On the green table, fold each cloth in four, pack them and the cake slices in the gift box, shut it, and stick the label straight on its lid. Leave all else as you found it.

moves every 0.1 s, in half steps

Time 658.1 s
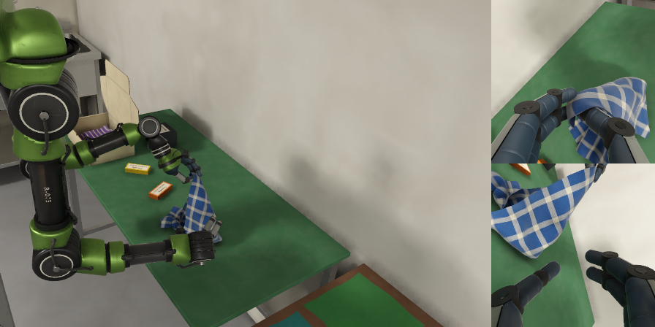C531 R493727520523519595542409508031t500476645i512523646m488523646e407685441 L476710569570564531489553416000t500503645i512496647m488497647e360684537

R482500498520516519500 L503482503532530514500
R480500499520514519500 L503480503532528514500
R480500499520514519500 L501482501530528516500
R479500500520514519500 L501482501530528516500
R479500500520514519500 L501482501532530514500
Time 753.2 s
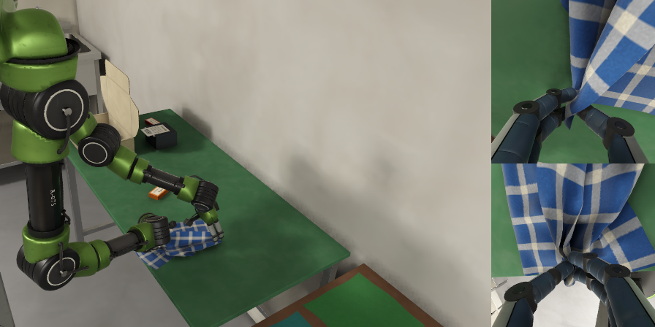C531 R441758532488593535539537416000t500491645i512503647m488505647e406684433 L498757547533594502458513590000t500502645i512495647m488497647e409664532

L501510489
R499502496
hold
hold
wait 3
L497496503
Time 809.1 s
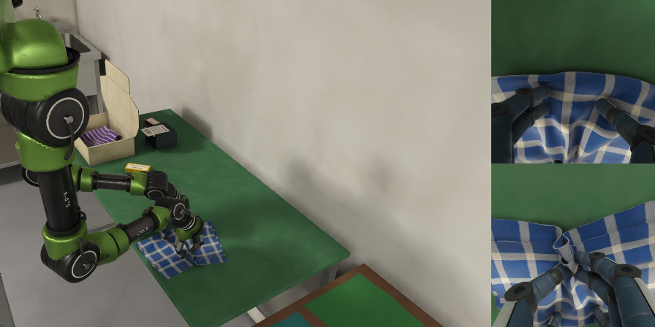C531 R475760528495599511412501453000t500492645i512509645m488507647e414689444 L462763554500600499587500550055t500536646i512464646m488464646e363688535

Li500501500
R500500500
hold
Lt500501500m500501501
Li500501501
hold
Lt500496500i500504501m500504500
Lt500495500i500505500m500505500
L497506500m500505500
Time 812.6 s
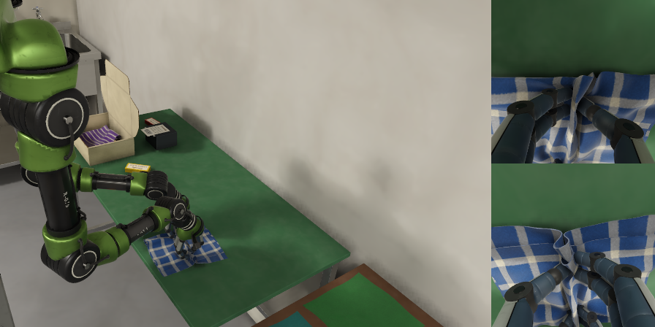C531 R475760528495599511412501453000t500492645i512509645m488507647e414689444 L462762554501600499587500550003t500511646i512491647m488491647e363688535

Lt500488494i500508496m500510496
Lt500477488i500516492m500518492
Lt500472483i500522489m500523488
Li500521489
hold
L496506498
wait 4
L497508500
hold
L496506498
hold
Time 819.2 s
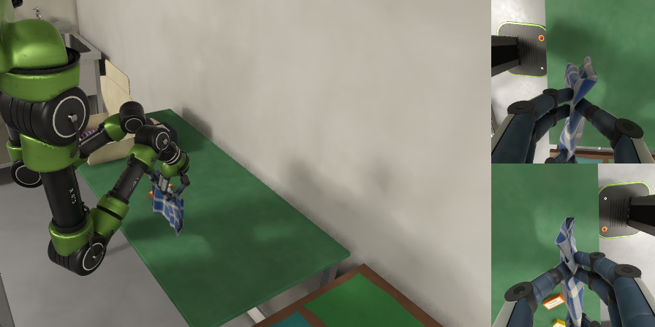C531 R463704530496600506418500443000t500492645i512509645m488507647e417689449 L447704554503600494582501557000t500509644i512493645m488492646e355689534

hold
hold
hold
B500503500
B499509500
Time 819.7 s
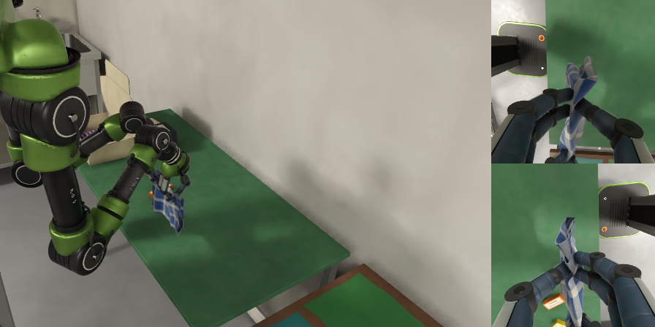C531 R463704530496600506418500443000t500492645i512509645m488507647e416689449 L446704554503600494582501557000t500509644i512493645m488492646e355689535

B499515500
B498520500
B498526501
B497532501
B497537501
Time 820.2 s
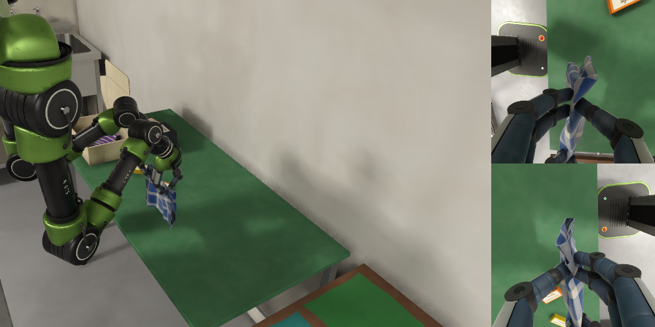C531 R455704540496600506418500443000t500492645i512509645m488507647e409689459 L439704563503600494582501557000t500509644i512493645m488492646e347689544

B496541501
B496545501
B496550500
B495554501
B495558501
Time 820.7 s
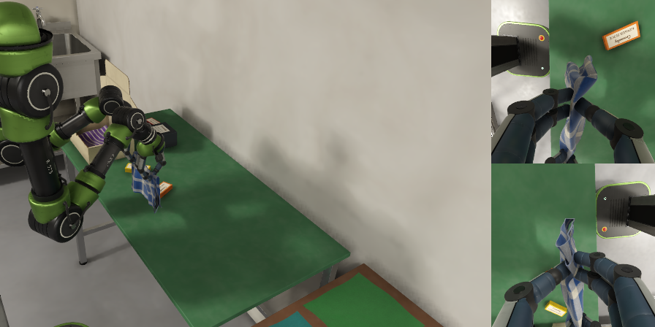C531 R440704557496600506418500442000t500492645i512509645m488507647e392689478 L424704581503600494582501558000t500509644i512493645m488492646e330689563

B495561501
B494563501
B494565501
B494567501
B494569501
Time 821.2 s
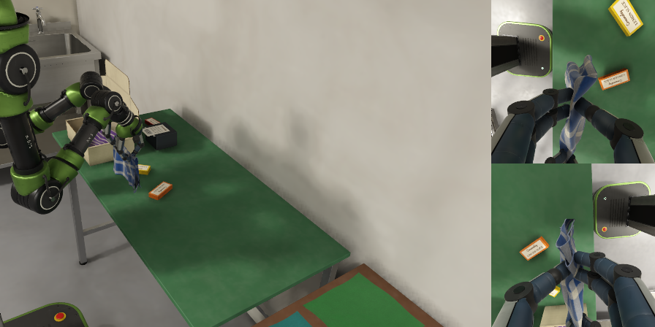C531 R415704587496600506418500442000t500492645i512509645m488507647e369689505 L398704610503600494581501558000t500509644i512493645m488492646e307689590

B494570502
B494570502
B493570501
B494570501
B494568501
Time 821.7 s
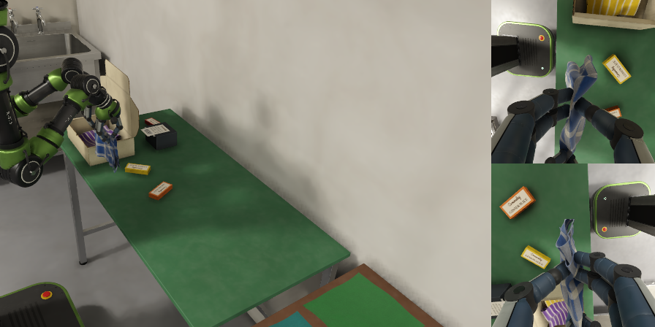C531 R389704617496600506419500442000t500492645i512509645m488507647e344689534 L373704640503600494581501558000t500509644i512493645m488492646e282689619

B494566501
B494564501
B495562501
B495559501
B495556501
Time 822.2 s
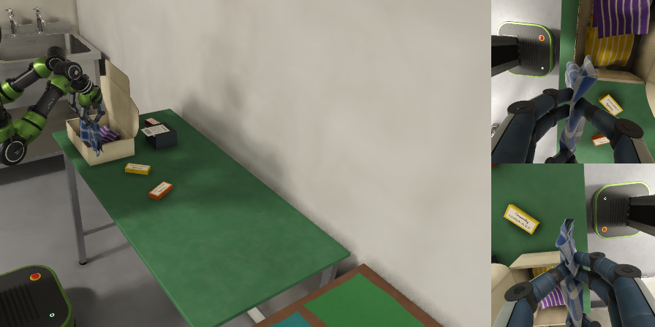C531 R366704643496600506419500441000t500492645i512509645m488507647e322689561 L350704666503600494581501559000t500509644i512493645m488492646e259689645

B495552501
B496548501
B496544501
B496539501
B497534501
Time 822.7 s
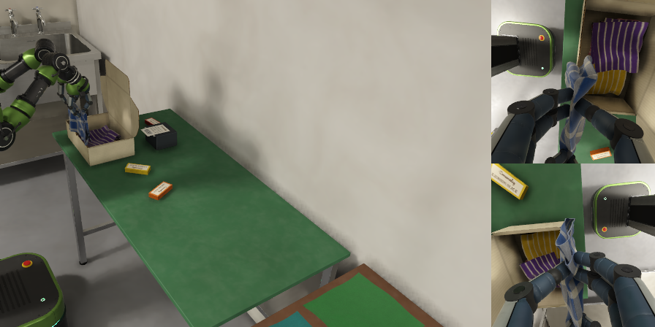C531 R349704663496600506419500441000t500492645i512509645m488507647e305689580 L332704686504600494581501559000t500509644i512493645m488492646e242689664

B498528500
B498523500
B498517500
B499512500
B500506500
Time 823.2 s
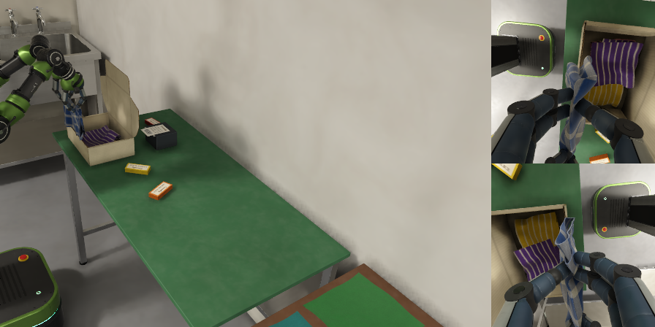C531 R341704672496600506419500441000t500492645i512509645m488507647e297689589 L325704695504600494581501559000t500509644i512493645m488492646e234689673

hold
hold
hold
hold
hold
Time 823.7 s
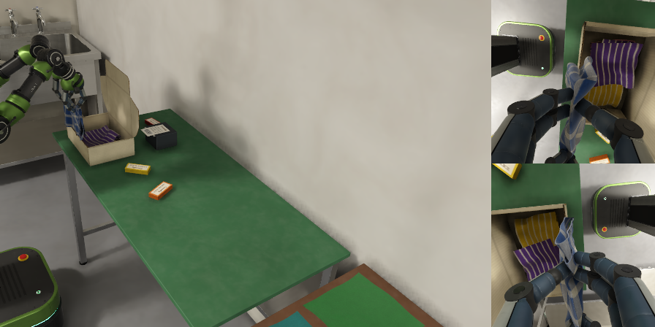C531 R342704671496600506419500441000t500492645i512509645m488507647e297689589 L325704695503600494581501559000t500509644i512493645m488492646e234689673

hold
R492500494499500501500 L492500494499500501500
R485500487497500503500 L485500487497500503500
R476504476494500508500 L476502476495500507500
R467506470492500510500 L467506467492500510500
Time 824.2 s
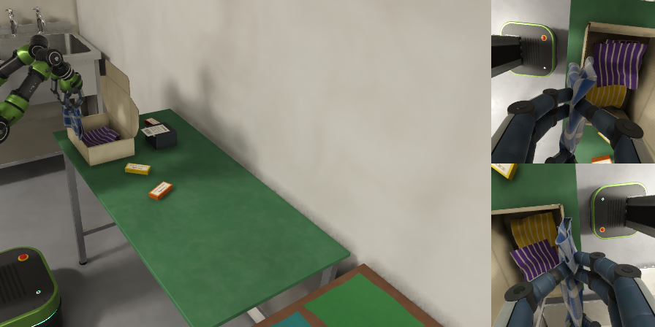C531 R340704670494600504419498441000t500492645i512509645m488507647e297689588 L323704693502600493581503559000t500509644i512493645m488492646e233689673

R463512469491500514500 L463512466491500511500
R460516468491500514500 L460518466490500512500
R463524471490500512500 L463524469490500512500
R467530473491500511500 L466530472491500511500
R470536476492500510500 L468536477492500510500
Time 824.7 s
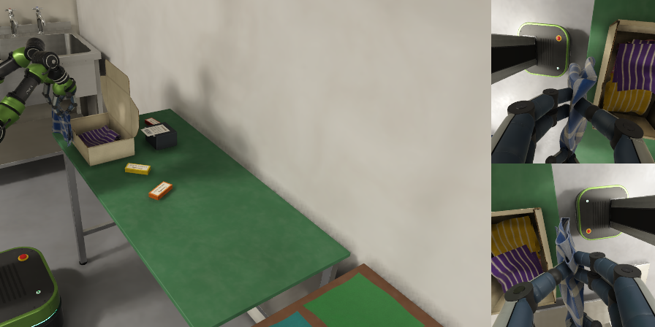C531 R332708664485599498420487442000t500492645i512509645m488507647e295689584 L315708686493599486580514559000t500509644i512493646m488492646e228689672

R473542479494500508500 L473540482494500508500
R477546483495498507500 L477544483495500507500
R482548486495498507500 L482548486495500507500
R490550492 L490550492
R497552497497500503500 L499552499
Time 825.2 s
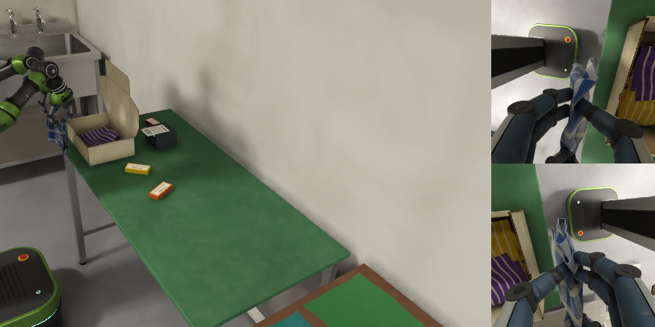C531 R328718660480598494421480442000t500492645i512509645m488507647e292689579 L311718683488598482579520558000t500509644i512493646m488492646e223689671

R506552503 L506552503
R512550508 L511550509500500500500
R518544514 L518544514
R525538518501500501500 L525538518499500501500
R532530523500500503500 L532530523
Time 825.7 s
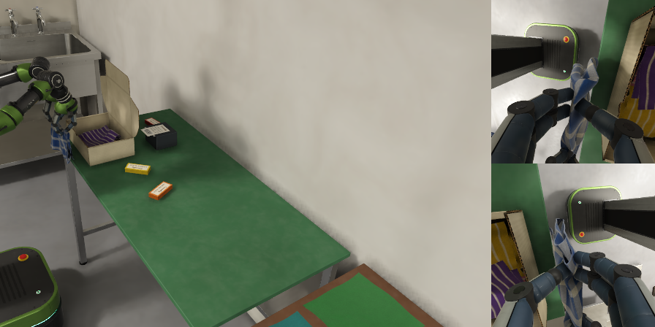C531 R330728662479598493421479442000t500492645i512509645m488507647e293689580 L313728685487597482579521558000t500509644i512493646m488492646e224689671

R537524526 L536524527499500501500
R540518529499500501500 L540518529499500501500
R541514530499500501500 L540514529499500501500
R541512530499500501500 L541512530499500501500
R541510530499500501500 L541510530499500501500
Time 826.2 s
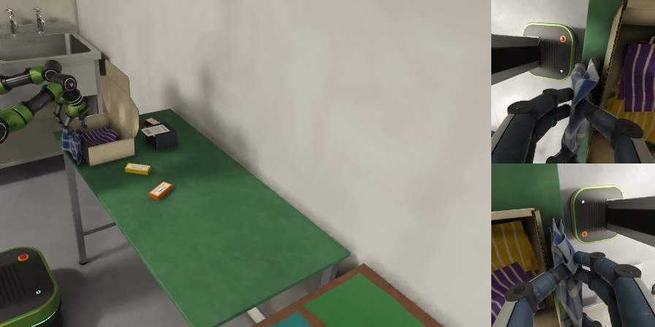C531 R339733669477597491422476442000t500492645i512509645m488507647e297689588 L322733691485597480579524557000t500509644i512493646m488492646e234689673

R540510529 L541510530
R540510529 L540510529
R540510529 L541510530
R541510530 L541510530
R541512530 L541512530
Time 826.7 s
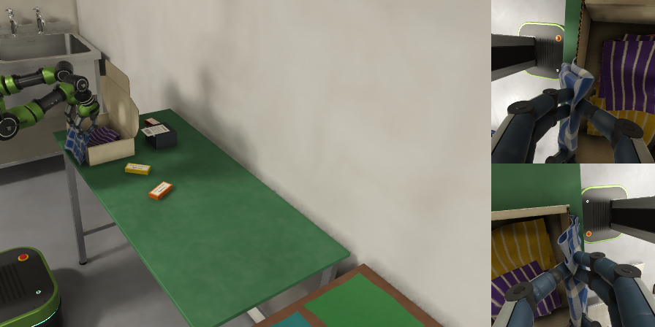C531 R347735674476597491422476442000t500492645i512509645m488507647e303688597 L330735697485597479578525557000t500509644i512493646m488492646e243688676

R541514527 L541512530
R540514529 L540512529
R540516529 L540512529
R540518529 L540512529
R540520529 L538514527501500499500
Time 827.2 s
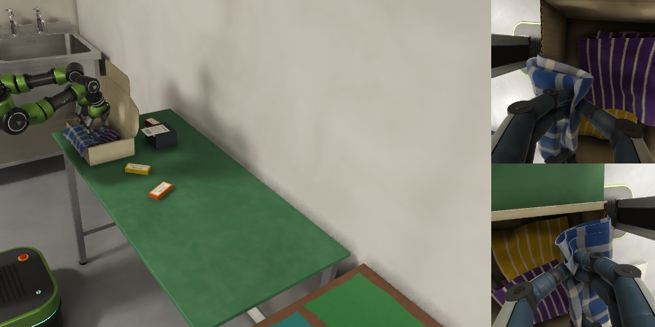C531 R357739682476597491422476442000t500492645i512509645m488507647e308686605 L340738705485597480578524557000t500509644i512493646m488492646e253686680

R538522527503500494500 L536516527504500496500
R536522527508500490500 L536518527508500490500
R534524526510500488500 L534520526509500486500
R533526524512500484500 L533522524511500485500
R532528523514500482500 L532522523514500482500
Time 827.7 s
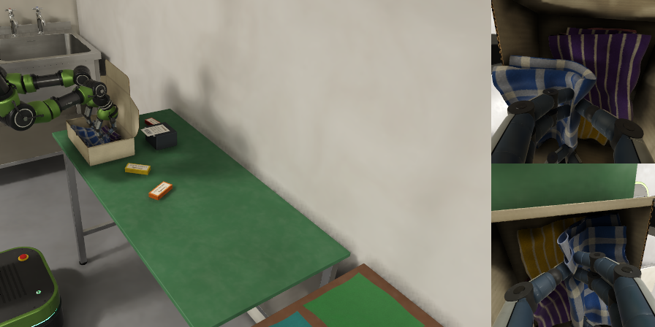C531 R365744688482598495421483442000t500492645i512509645m488507647e312684609 L348743710490598484580517558000t500509644i512493646m488492646e257684682

R532530523515500481500 L530524524515500481500
R530532521515500478500 L530526521515500478500
R527534518517500477500 L527528521517500477500
R522530515515500478500 L522526515515500478500
R516524512512500484500 L515520511514500482500
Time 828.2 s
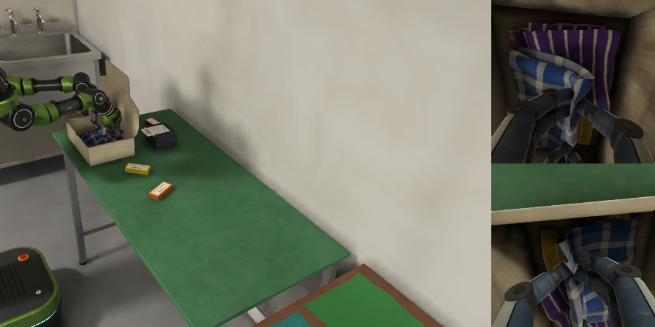C531 R372751693497600506419501441000t500492645i512509645m488507647e311685608 L355749716505600495581499559000t500509644i512493645m488492646e256685681

R508514506509500489500 L508510506
hold
hold
hold
hold
Rt500524486i500483492m500479489 L499498499501500499500t500477486i500517491m500520490
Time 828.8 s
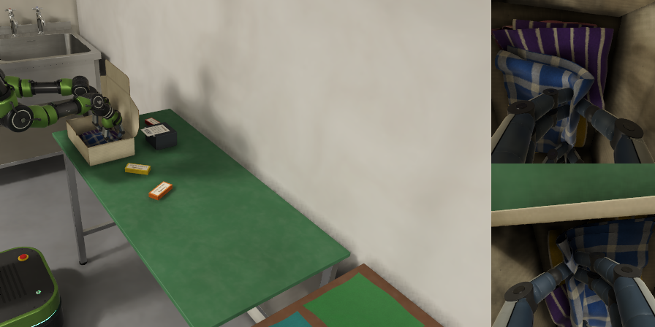C531 R373753694502599510420507441000t500492645i512509645m488507647e310685607 L357750717509600498581494559000t500509644i512493645m488492646e255685681

R499498499500500497500t500510494i500495497m500493495 L499498499502498496500t500491495i500505497m500507496
R499500499502500496500t500492500i500508501m500509499 Lt500508500i500491500m500492500
Rt500486501i500512502m500515500 L499498499503500494500t500514501i500486501m500486500
R499498499504500496500t500483501i500513501m500516500 L499500499504500496500t500515502i500485502m500485501
R499498499504500496500t500490501i500508501m500510501 L499500499504500496500t500509501i500491501m500491501
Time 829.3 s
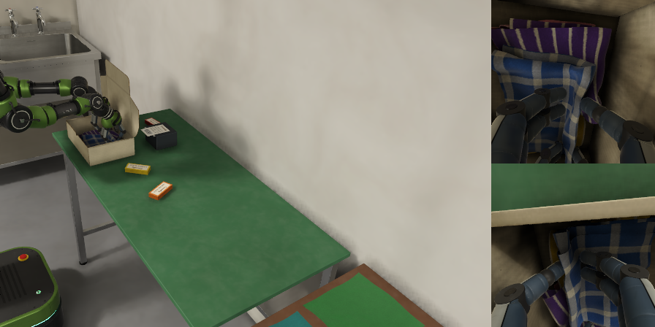C531 R374753694503599511420509441016t500483645i512517646m488516646e310685606 L357750717512599500580491559017t500518645i512484646m488484646e254686680

R499498499503500494500i500503500m500503500 L499500499503500494500i500497500
hold
Rt500501500 Lt500499500
L499498499501500499500
hold
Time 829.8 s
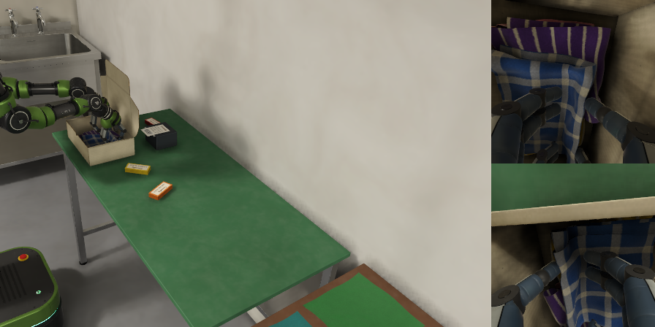C531 R374753694506599512420512441028t500477645i512522647m488522647e309686605 L357750717514599501580488559028t500523645i512478646m488478647e253686680

L499498499
hold
hold
R497488497 L499488499499500501500
R497476497501500501500 L499476499
R497458497500500503500 L499460499498500504500
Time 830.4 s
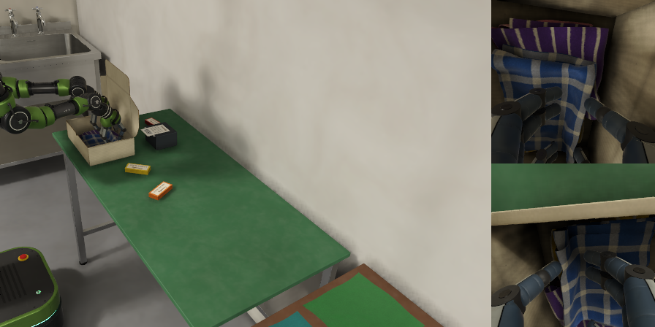C531 R373751694505599512420512441027t500477645i512522647m488522647e309686605 L357748717514599501580488559027t500522645i512478646m488478647e253686680

R497444497498500504500 L496450498497500506500
R493436495497500506500 L494446497495500507500
R492434491495500507500 L490446495495500507500
R489434488495500507500 L487446495495500507500
R489434485494500505500 L483446494495500507500
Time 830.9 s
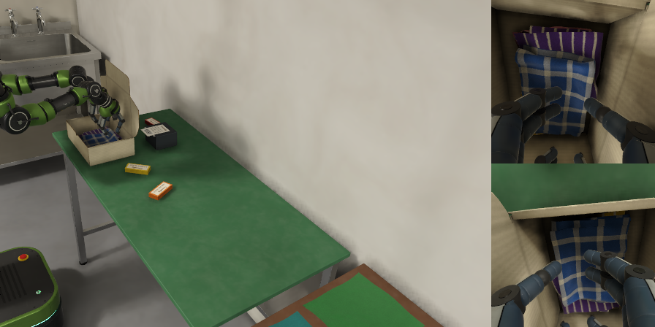C531 R372738692501599510420507441027t500477645i512522647m488522647e309686604 L355737716509600498580493559027t500522645i512478646m488478647e253686680

R488434484494500505500 L480444493498500507500
R487436480493500504500 L475442493498500507500
R484438477 L472440493500500506500
R484440474494500503500 L469440493500500506500
R483442472494500503500 L468440491500500506500
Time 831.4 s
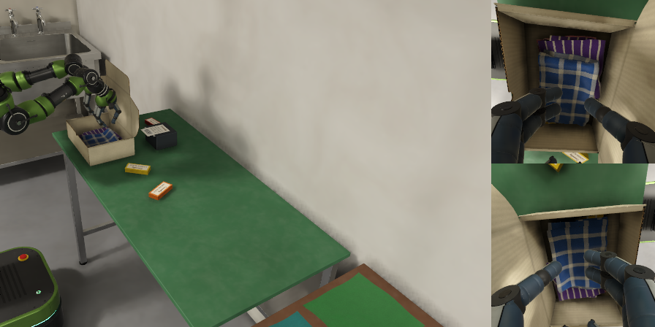C531 R370725688499600506419503441027t500477645i512522647m488522647e308686604 L350725715505600498581497559027t500522645i512478646m488478647e252686680

R484444471494500503500 L468444491500500506500
R486452475 L472452493500500506500
R488462481496500501500 L479462495
R492478488 L486476497
hold
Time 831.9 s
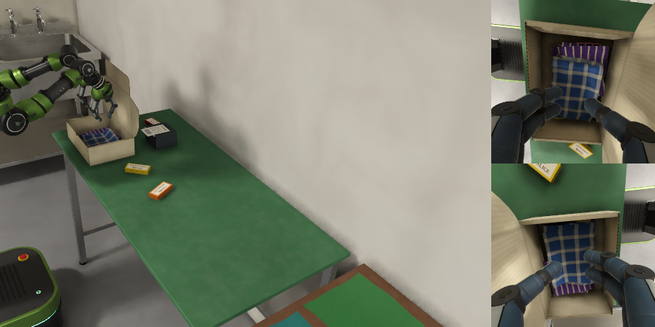C531 R367717683498600503419500441027t500477645i512522647m488522647e307686603 L345717714503600498581499559027t500522645i512478646m488478647e251686679

R497496497
hold
hold
R506498486500504500500t500491500i500508500m500508500 L490494501
R514500474500508500500t500483500i500517500m500517500 L480490502501500501500
R527502456499514499500t500476500i500524500m500524500 L466486504
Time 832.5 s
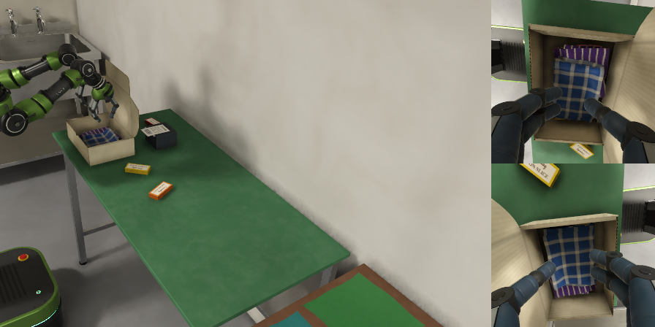C531 R369717681498600503418500443048t500466646i512532647m488532647e307687602 L343716714502600498581500559027t500522645i512478646m488478647e250687679

R536504445496518498500t500474500i500527500m500527500 L455484504503500503500
R542506437496522498500t500473500i500528500m500528500 L445480505
R545508434496524498500t500478500i500522500m500525500 L439480504503500503500
R545512434497526497500t500483499i500517499m500517499 L435478506503500503500
R545514437497528497500t500491499 L432480505
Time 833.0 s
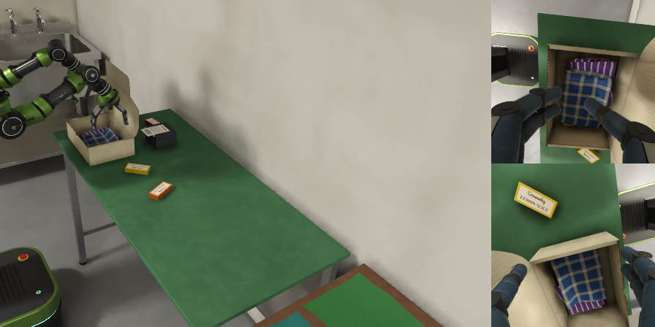C531 R377718669499600501410500456116t500433646i512565647m488567647e307687598 L333712715501600499581500559027t500522645i512478646m488478647e243688677

R549520441499530499500 L432478505501498501500
R552526447499530499500 L430480504501496501500
R556532454499532499500 L429480505
R556536460499532499500 L428482504500496503500
R555540469500532500500 L426482502499496501500
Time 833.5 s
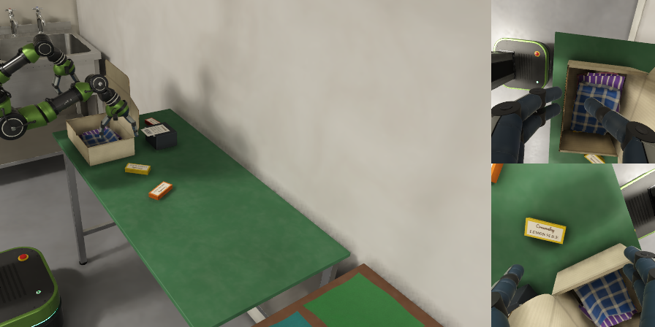C531 R390725658500600500402500479123t500430645i512569647m488569646e309687597 L317708717500600500579500561027t500522645i512478646m488478647e233689674

R551544478500532500500 L426482502500496500500
R549548488500530500500 L424484499500496500500
R550550495499528499500 L419484498500494500500
R549554504499526499500 L418486496500494500500
R546556509499524499500 L422488495501494501500
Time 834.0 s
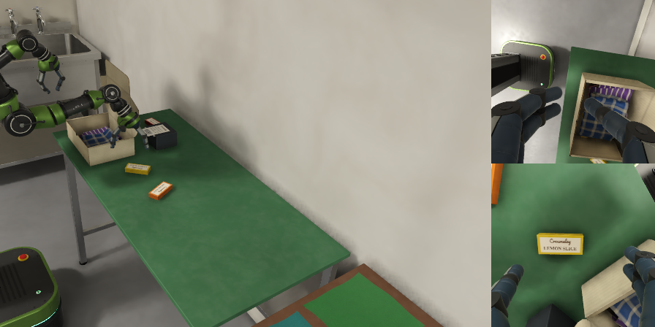C531 R401736656499600500400499501123t500430645i512569647m488569646e316685601 L301704716500600500577500564027t500522645i512478646m488478647e222689668

R538550512499522499500 L435492494501494501500
R529540511500516497500 L452494495
R518522508501510499500 L470496497499496501500
L485498498
hold
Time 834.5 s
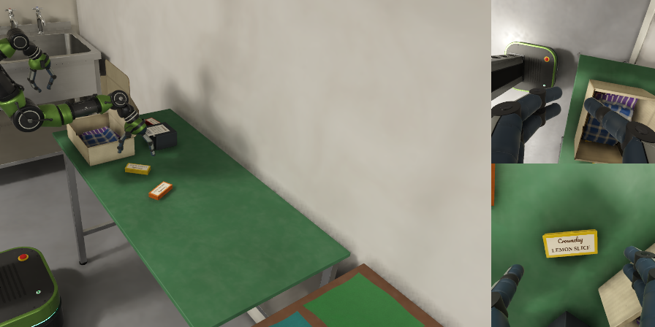C531 R406743658500600500401500510123t500430645i512569647m488569646e322683605 L293704716500600499575501566027t500522645i512478646m488478647e215688664

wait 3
R499500499t500503500i500497500m500497500
R499504499t500507502i500495501m500495501
R499508499t500503500i500497500m500497500
R499512499t500507501i500495501m500495501
R500512497t500499500i500501500m500499500
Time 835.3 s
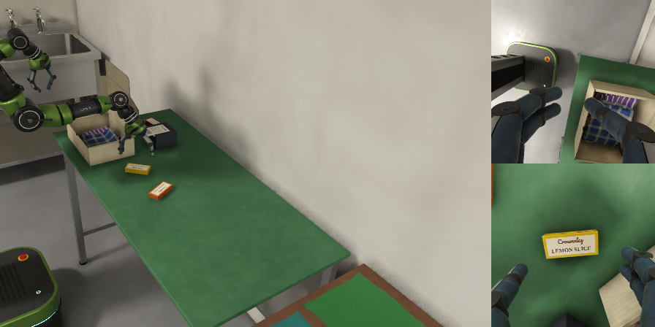C531 R406744658500600500401500510113t500435646i512565647m488565647e322683605 L293704716499600499575501566027t500522645i512478646m488478647e215688664

R500514497t500498499i500501499m500501499
R500512497i500502499m500502499
R499512496
R499512496t500499500m500501500
R497514497
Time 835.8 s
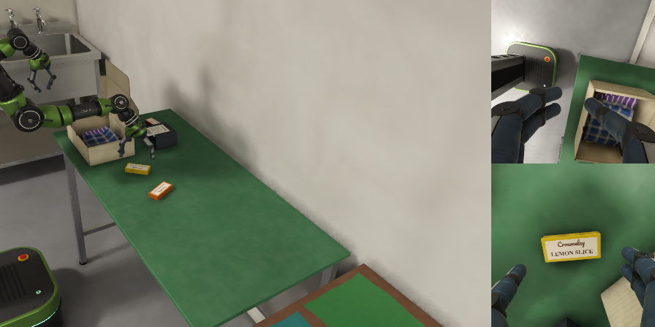C531 R406747658500600500401500510116t500433645i512566647m488566646e322682605 L293704716499600499575501566027t500522645i512478646m488478647e215688664

R499514499
R499514499
R500512497
R500512497
R500512500
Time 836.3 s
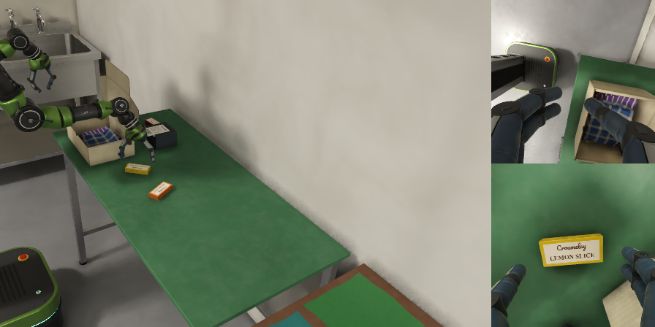C531 R407750657500600500401500510117t500433646i512566646m488566646e322682606 L293704716499600499575501566027t500522645i512478646m488478647e215688664

R499514499
R499514499
R499514499499502499500
R499512499
R499512499
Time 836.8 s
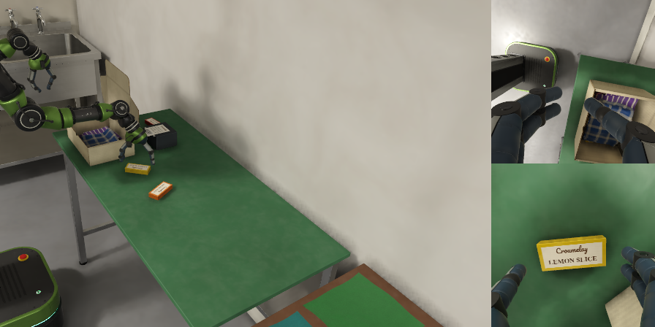C531 R407753657500600500401500511117t500433646i512566646m488566646e323682606 L293704716499600499575501566027t500522645i512478646m488478647e215688664

R499512499
R500512500
R499514499
R499514499
R499514499
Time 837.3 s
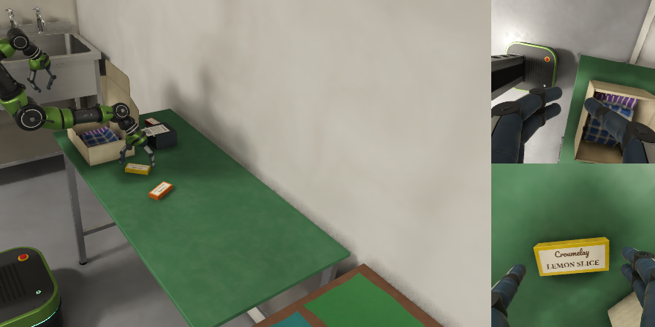C531 R407756657500600499401500511117t500433646i512566646m488566646e323682607 L293704716499600499575501566027t500522645i512478646m488478647e215688664

R499512499
R499512499
R499512499
R499514499
R499514499
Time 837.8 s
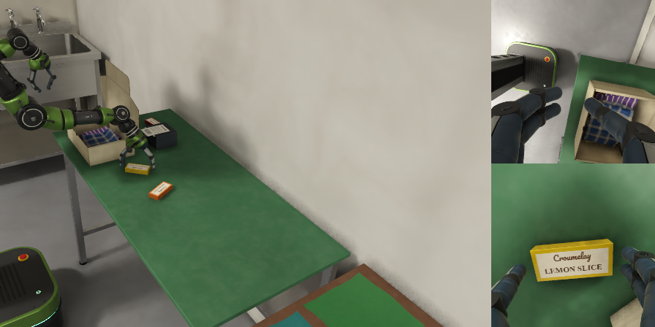C531 R407760657500600500401500511117t500433646i512566646m488566646e324681607 L293704716499600499575501566027t500522645i512478646m488478647e215688664

R499514499
R499512499
R499510499
hold
hold
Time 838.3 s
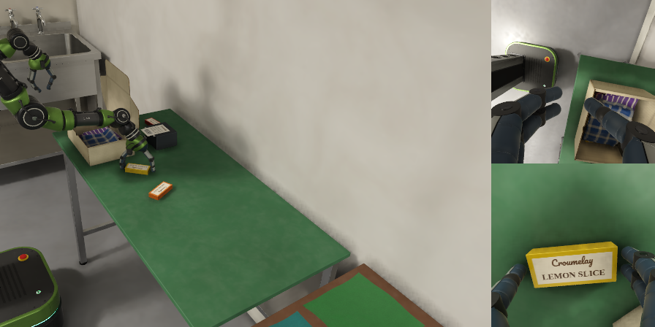C531 R407762657500600500401500511117t500433646i512566646m488566646e325681608 L293704716499600499575501566027t500522645i512478646m488478647e215688664

hold
Rt500502500i500498500m500498500
Rt500510500i500490500m500489500
Rt500512500i500488500m500487500
Rt500511500i500488500m500488500
Rt500507500i500495500m500499500
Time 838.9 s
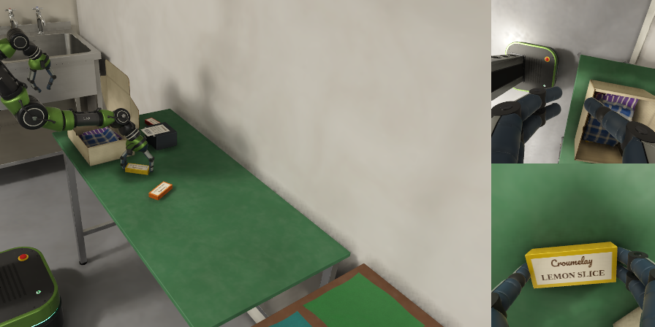C531 R407762657500600500401500511097t500442645i512556646m488556646e325681608 L293704716499600499575501566027t500522645i512478646m488478647e215688664

Rt500503501i500498501m500497501
Rt500509501i500494501m500493501
Rt500513501i500489501m500488501
hold
Rt500514501i500487501m500487501
R497498500
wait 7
R499484499
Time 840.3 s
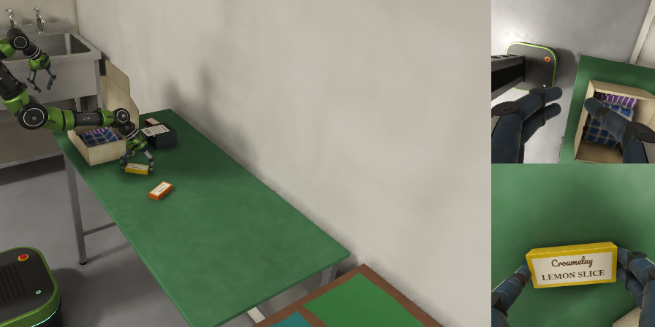C531 R407762658500600500401500511094t500444646i512555647m488555647e325681608 L293704716499600499575501566027t500522645i512478646m488478647e215688664

R499468496500498500500
R496446496
R492430494501494501500
R483422494501490501500
R475420490500484500500
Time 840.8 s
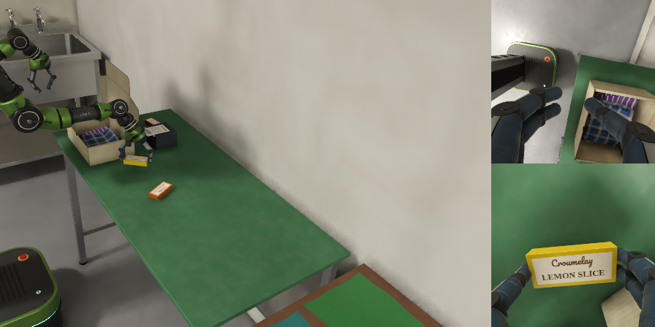C531 R405750657500600500400500507094t500444646i512555647m488555647e321683605 L293704716499600499575501566027t500522645i512478646m488478647e215688664

R464424490500480500500
R458428492500478500500
R453438499500474500500
R449450506500470500500
R443460517500468500500
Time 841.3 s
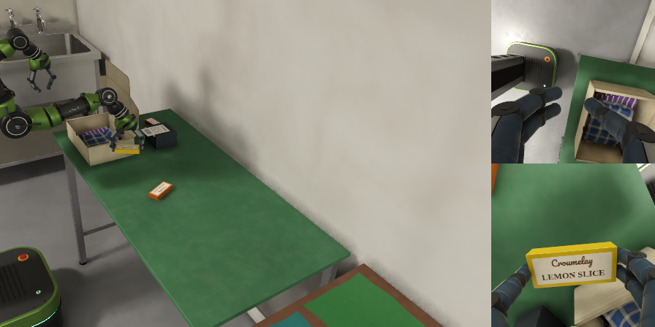C531 R396737656501600500401501488094t500444646i512555647m488555647e313686599 L293704716499600499575501566027t500522645i512478646m488478647e215688664

R438466527500468500500
R436472537500466500500
R436478545501466501500
R440488552501468501500
R442494558501470501500
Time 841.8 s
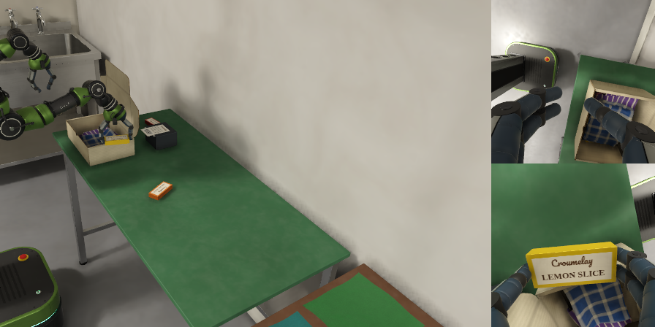C531 R384732664500600500406501467094t500444646i512555647m488555647e308687597 L293704716499600499575501566027t500522645i512478646m488478647e215688664

R446498563500474500500
R448500564500474500500
R448502564500474500500
R449506563501474501500
R452516560501478501500
